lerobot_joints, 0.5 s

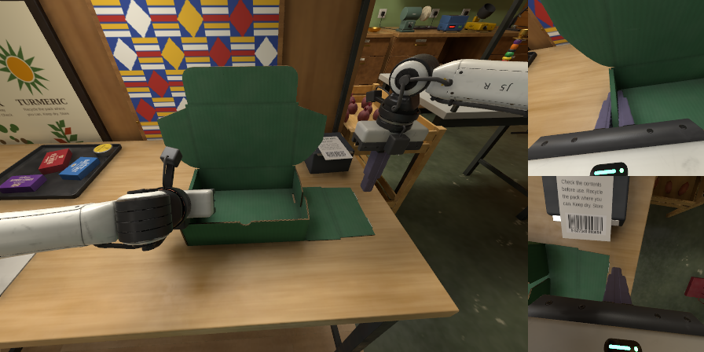R joints 117 57 -119 92 -75 84 -140, 482 -358 819, 0 1 -100, -17 -99 -1, 0. L joints 85 32 -97 118 -150 75 -93, 557 60 801, 76 -13 -63, -17 -99 0, 9. Torso joints 205. Base. Camera 152 -18 1183, 75 -17 -64, -22 -98 0
{"right_j1.pos": 117.4, "right_j2.pos": 57.4, "right_j3.pos": -119.2, "right_j4.pos": 92.2, "right_j5.pos": -75.4, "right_j6.pos": 84.0, "right_j7.pos": -139.9, "right_grip.pos": 0, "left_j1.pos": 84.8, "left_j2.pos": 32.2, "left_j3.pos": -97.2, "left_j4.pos": 117.7, "left_j5.pos": -149.6, "left_j6.pos": 75.3, "left_j7.pos": -93.0, "left_grip.pos": 7, "t1.pos": 204.8, "forward.pos": 0.0, "left.pos": 0.0, "turn_left.pos": 0.0}

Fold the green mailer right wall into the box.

{"right_j1.pos": 114.8, "right_j2.pos": 57.2, "right_j3.pos": -119.6, "right_j4.pos": 92.2, "right_j5.pos": -76.8, "right_j6.pos": 81.3, "right_j7.pos": -139.5, "right_grip.pos": 0, "left_j1.pos": 84.2, "left_j2.pos": 32.3, "left_j3.pos": -97.9, "left_j4.pos": 117.8, "left_j5.pos": -152.1, "left_j6.pos": 75.2, "left_j7.pos": -92.1, "left_grip.pos": 7, "t1.pos": 204.5, "forward.pos": 0.0, "left.pos": 0.0, "turn_left.pos": 0.0}
